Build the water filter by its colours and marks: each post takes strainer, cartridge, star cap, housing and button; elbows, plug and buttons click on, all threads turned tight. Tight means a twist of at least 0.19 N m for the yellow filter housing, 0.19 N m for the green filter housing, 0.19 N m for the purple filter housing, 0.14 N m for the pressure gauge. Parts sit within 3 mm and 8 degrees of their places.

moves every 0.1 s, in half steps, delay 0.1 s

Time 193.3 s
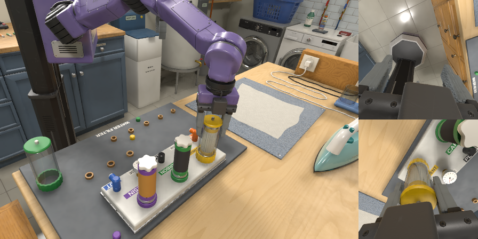C534 R530590375500600500400500508055e473515434 L484564514500600500523500403094e440505585

R500500502500644502500e509514509
R500500502500634502500
R500500502500620500504
R500500502500602500500
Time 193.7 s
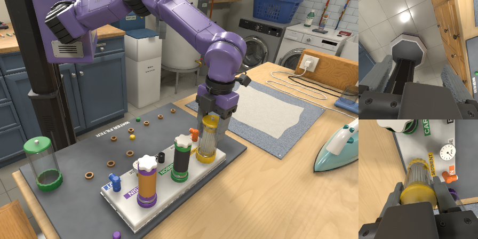C534 R530590375500600500437500577055e474517436 L484564514500600500523500403094e440505585

R502500502502586500500
R502500502502566500500
R502500502502548500500
R502500502502530500500
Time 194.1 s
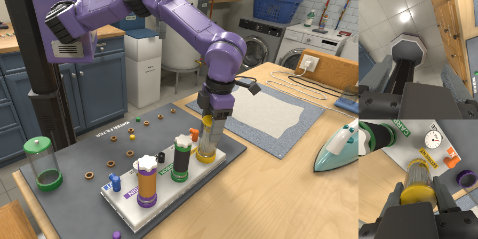C534 R530590375500600500479500598055e475518436 L484564514500600500523500403094e440505585

Re502506502
hold
hold
hold
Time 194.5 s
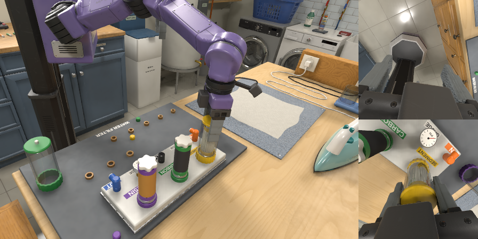C534 R530590375500600500487500599055e475518437 L484564514500600500523500403094e440505585

R502500502500502500511
hold
hold
R498490500
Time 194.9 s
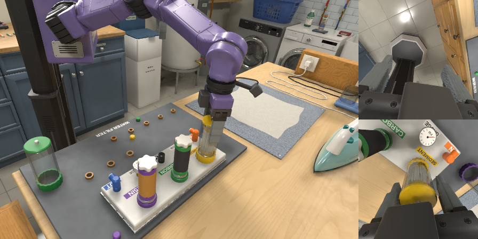C534 R530590376500600500488500599066e475519437 L484564514500600500523500403094e440505585

R498476500
R498452500
R500430500
R501420504
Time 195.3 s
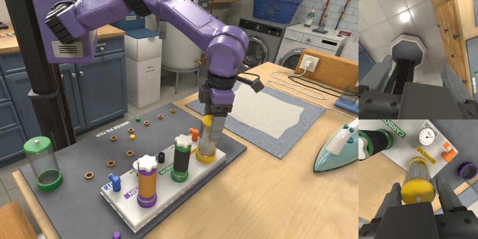C534 R530586376500600500488500599066e474517437 L484564514500600500523500403094e440505585

R502426512500498500503
R506446531500478500500
R514466559500448500500e495476539
R519484582500420500500e497476557
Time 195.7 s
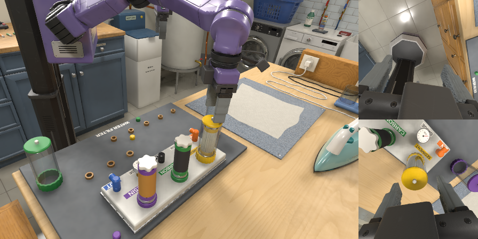C534 R531574378500600500482500598069e472512437 L484564514500600500523500403094e440505585

R520494596500402502500e498480563
R521500600500394502500e496482563
R521502598500392502500e493484559
R521504598502392500500e491484556
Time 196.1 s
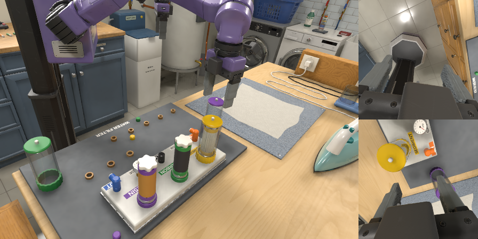C534 R534573394500600499433500575069e471508447 L484564514500600500523500403094e440505585

R521506598502392500500e490486552
R520514592502404500500
R519526582500422500500
R514534559500448500500
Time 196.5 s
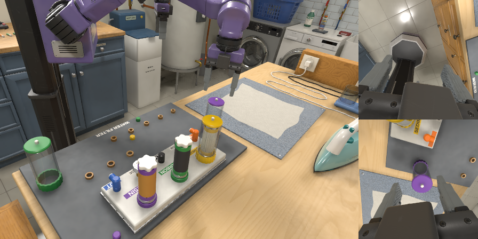C534 R538575410500600500403500525069e470506456 L484564514500600500523500403094e440505585

R507536535
R502526516
R501514504
hold
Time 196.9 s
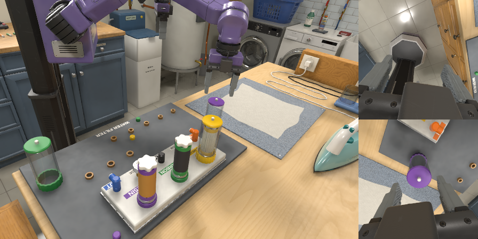C534 R539580416500600500400500508069e470507460 L484564514500600500523500403094e440505585

R500500500500500500500
hold
R500500500
R498504500
R498514500
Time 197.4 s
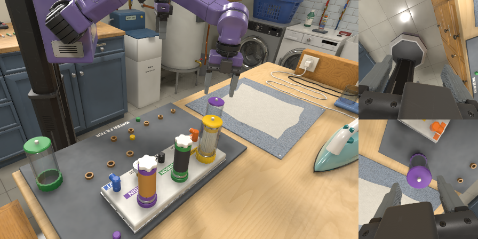C534 R539580416500600500400500508069e470507460 L484564514500600500523500403094e440505585

R498528500
R498544500
R498558500
R500566500e517530506
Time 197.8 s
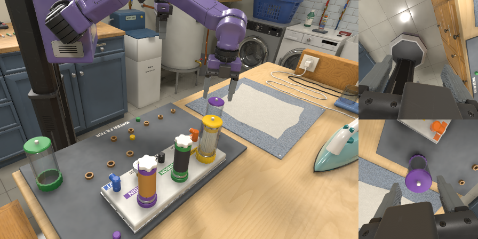C534 R539585416500600500400500508069e471508460 L484564514500600500523500403094e440505585

R500566500
R498554500
R498538500
hold
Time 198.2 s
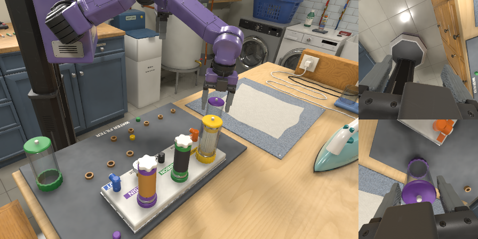C534 R539596416500600500400500508069e473513461 L484564514500600500523500403094e440505585

R500508500500500500480
hold
hold
hold
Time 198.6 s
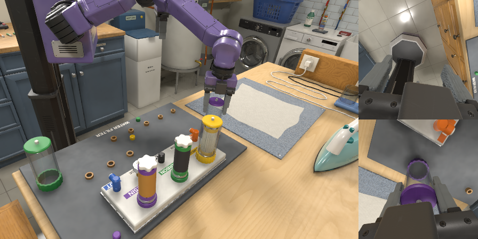C534 R539597416500600500400500508055e474514461 L484564514500600500523500403094e440505585

hold
R500500500500500500493
R500500500500500500504
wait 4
R500482500500490500500
R500460500500476500500
R500420500500446500500
R496384497500420500500e470446488
R480360484500398500500e459434481
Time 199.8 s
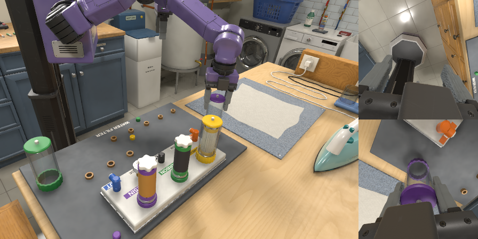C534 R539592416500600500400500496055e473511460 L484564514500600500523500403094e440505585

R463356466500386500500e450428474
R440372441500382500500e443428465
R419396420500380500500e440430455
R401428402500380502500e437436450
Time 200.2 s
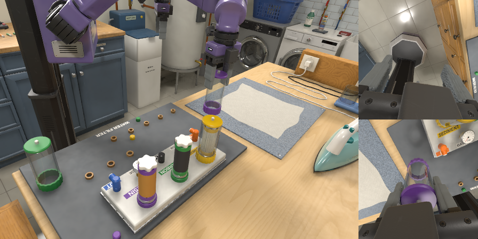C534 R534569411500600500421500438055e465499457 L484564514500600500523500403094e440505585

R393450391500380502500e438444441
R392466381500380502500e439454431
R397472374500378500500e441464419
R406476367500378500500
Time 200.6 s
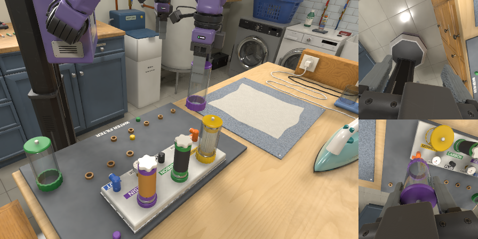C534 R518559394500600500478500402055e454489447 L484564514500600500523500403094e440505585

R416476362500378500500
R427476354498380500500e462508396
R439476351498380500500e481528402
R446478348498380500500e493544398
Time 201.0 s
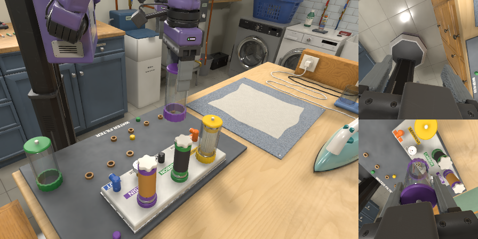C534 R503555372500600501546501411055e445487431 L484564514500600500523500403094e440505585

R454484349498382500500e492560388
R460494360498394500500e490568390
R467508381498408498500e492572404
R475518416498432498500e494558434
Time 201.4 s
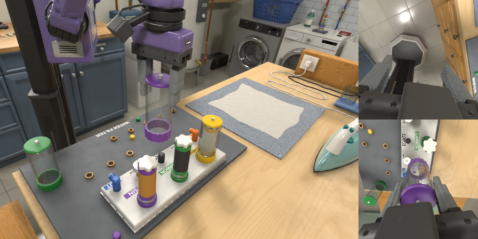C534 R495552347500600501592501460055e444495413 L484564514500600500523500403094e440505585

R488524451498454498500e497538460
R495516478498476500500
R499508494
hold
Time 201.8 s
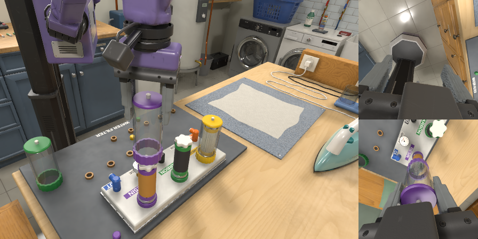C534 R492555336500600501600500491055e443503404 L484564513500600500523500403094e440505585

hold
hold
hold
R500508502
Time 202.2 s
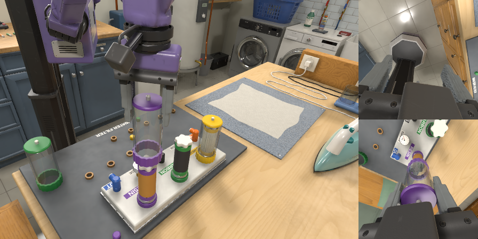C534 R492555336500600500600500492055e443503404 L484564514500600500523500403094e440505585

R500518502
R498540502e509498509
R500560500e515500510
R498578500e517504508
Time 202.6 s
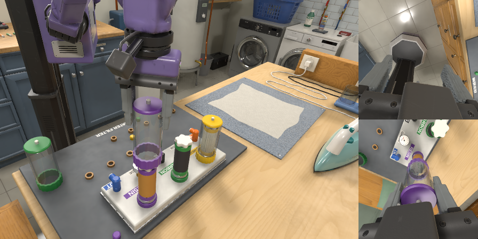C534 R492558336500600500600500492055e443503404 L484564514500600500523500403094e440505585

R500588500
R500592500
R500588500
R498574500
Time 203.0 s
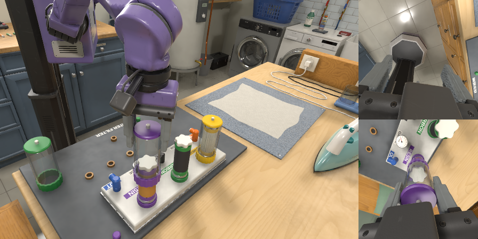C534 R492572336500600500600500492055e446505405 L484564514500600500523500403094e440505585

R498560502
R498546502
R500534502
R500526502
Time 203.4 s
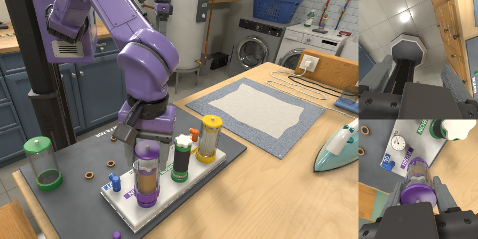C534 R492584336500600500600500492055e447507403 L484564514500600500523500403094e440505585

R500520500
hold
hold
hold
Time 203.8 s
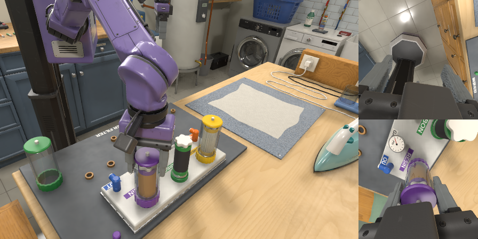C534 R492588336500600500600500492055e447508403 L484564514500600500523500403094e440505585

hold
R500500502500524500500
R500500502500552500500
R500502502500588500500
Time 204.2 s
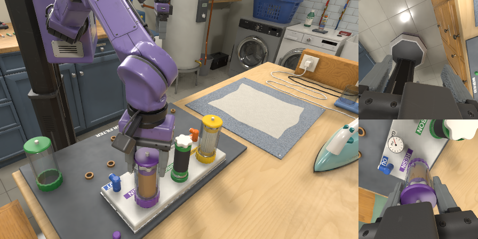C534 R492588336500600500599500486055e448509403 L484564514500600500523500403094e440505585

R500502502500616500500
R500502502500632500500e531508520
R500502500500640500500
R500502500500640500500
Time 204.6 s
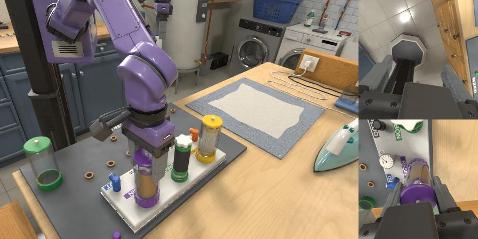C534 R492588336500600500570500429055e451509405 L484564514500600500523500403094e440505585

R500502500500642500500
R500502500500642500500
R500502502500642500500
R500502502500642500500e524512515
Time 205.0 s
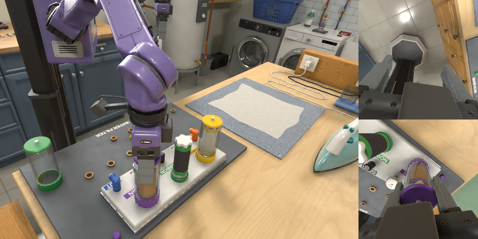C534 R492588336500600500497500400055e455511408 L484564514500600500523500403094e440505585

R500502502500642500500
R500502502500642500500
R500502502502642500500
R500502502502642500500e517514510
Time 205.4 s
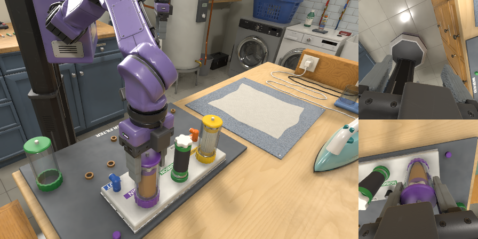C534 R492588336500600500425500434055e458512410 L484564514500600500523500403094e440505585

R500502502502642500500
R500502502502640500500
R500502502502640500500
R500502502502642500500
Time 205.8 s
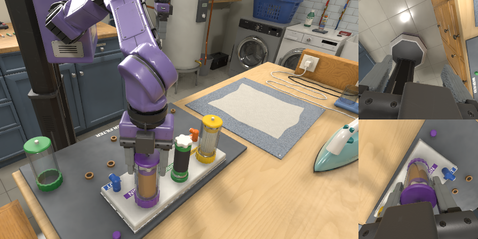C534 R492588336500600500400500509055e461514412 L484564514500600500523500403094e440505585

R500502502502642500500e513514506
R500502502502642500500
R500502502500642500500
R500502502500642500500
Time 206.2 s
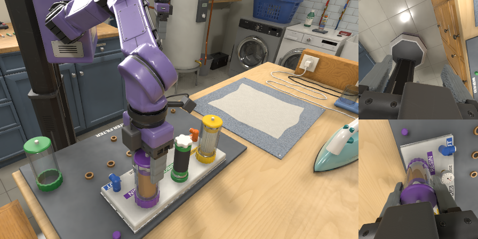C534 R492588336500600500438500578055e463516413 L484564514500600500523500403094e440505585

R500502502500638500500
R500502502500618500500e509510505
R500502502500594500500
R500502502500558500500
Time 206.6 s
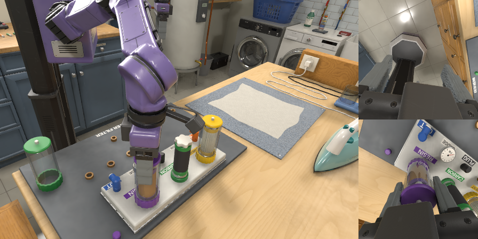C534 R492588336500600500508500600055e464517413 L484564514500600500523500403094e440505585

hold
R500500502500510500500
hold
hold
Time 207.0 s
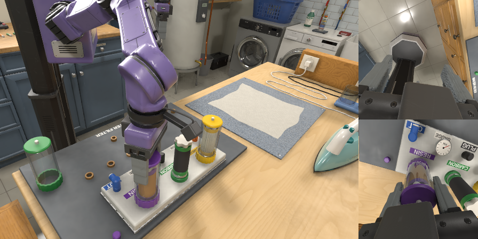C534 R492588336500600500527500596055e464518414 L484564514500600500523500403094e440505585

hold
R500502502500500500511
hold
hold
hold
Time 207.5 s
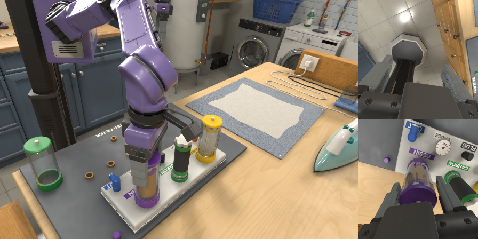C534 R492588336500600500527500596066e464518414 L484564514500600500523500403094e440505585

R500498500500486500500
R500498500500460500500
R500498500500428500500
R498498500500394500500e496496497
